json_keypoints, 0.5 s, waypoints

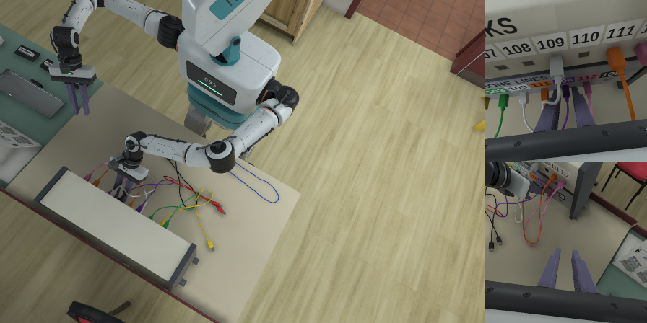R 445 -344 1029, 42 27 -87, 55 -84 0, 24. L 600 -79 881, 62 4 -79, 6 -100 0, 24. Base. Camera 711 346 2099, -38 -10 -92, -54 83 13
{"right": {"points": [395.0, -376.8, 1132.7, 432.9, -325.5, 1028.8, 456.9, -362.2, 1028.7]}, "left": {"points": [525.4, -83.9, 975.3, 600.9, -101.2, 881.1, 598.3, -57.5, 881.1]}, "base": [0.0, 0.0, 0.000]}

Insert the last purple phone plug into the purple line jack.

{"right": {"points": [394.7, -376.8, 1132.9, 432.7, -325.5, 1028.9, 456.6, -362.2, 1028.8]}, "left": {"points": [446.2, -83.6, 1077.0, 521.8, -98.7, 982.6, 518.0, -55.2, 982.7]}}
